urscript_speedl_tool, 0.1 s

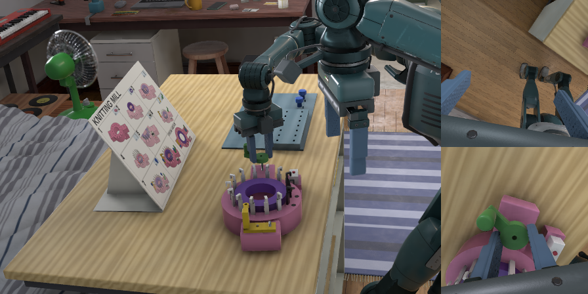R 31 709 1306, 0 100 0, 91 0 42, 33. L 138 413 766, 0 100 0, -11 0 99, 110. Base. Camera 800, -5 46 89, 100 10 0

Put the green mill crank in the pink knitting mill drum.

speedl(in_tool([0.002, 0.005, 0.017, 0.00, 0.00, 0.00]), a=5) # right
rq_move(191) # right
speedl(in_tool([0.000, 0.000, 0.000, 0.00, 0.00, 0.00]), a=5) # left
rq_move(0) # left
set_base([0.000, 0.000, 0.00])
